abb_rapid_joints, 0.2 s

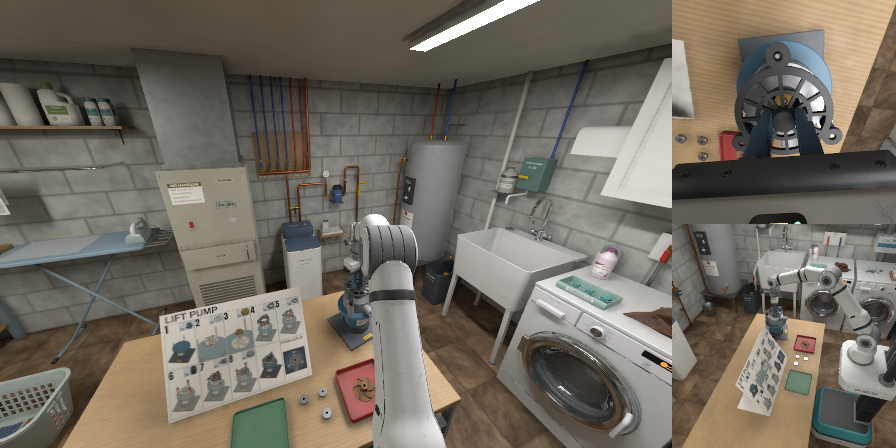R joints 17 39 76 1 65 -31, 665 -187 222, 1 1 -100, 24 -97 -1, 24. Torso joints 592. Base. Camera 11 121 780, 87 -29 -39, -32 -95 0
MoveAbsJ [17.3,39.0,76.3,0.5,64.5,-31.2], vmax, fine, tool0;
g_MoveTo 24.0;
Set_torso [591.8];
Set_base [0.0,0.0,0.0];

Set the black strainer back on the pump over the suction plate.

MoveAbsJ [17.3,39.6,77.0,0.5,63.2,-31.2], vmax, fine, tool0;
g_MoveTo 0.1;
Set_base [0.0,0.1,0.0];
